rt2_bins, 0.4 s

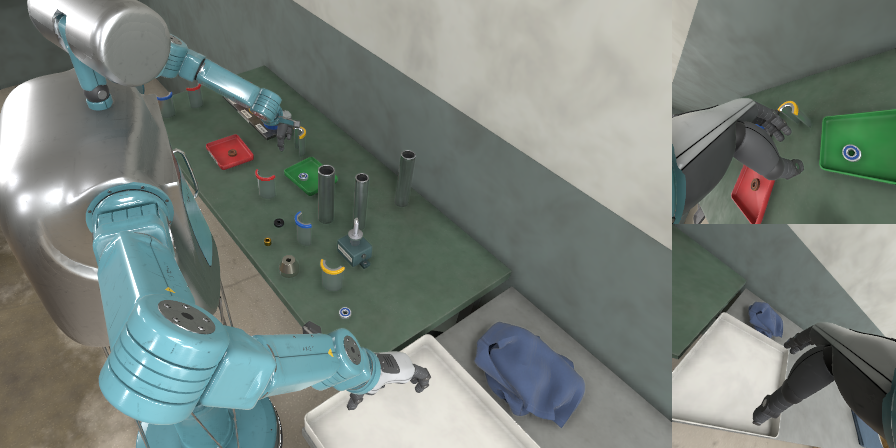R 345 -450 1135, 0 0 -100, 100 0 0, 96, tips 15 -12 123, 21 106 124, 4 106 125. L 441 478 974, 0 0 -100, -50 -86 0, 42, tips 15 -18 124, 24 -76 125, 7 -76 125. Base. Camera 102 -810 1974, 26 65 -72, 93 -35 2

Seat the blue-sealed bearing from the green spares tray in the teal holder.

0 128 128 128 128 128 128 0 128 128 128 128 128 128 128 128 128 160 96 95 129 128 172 143 128 128 128 128 128 128 128 128 128 128 128 128
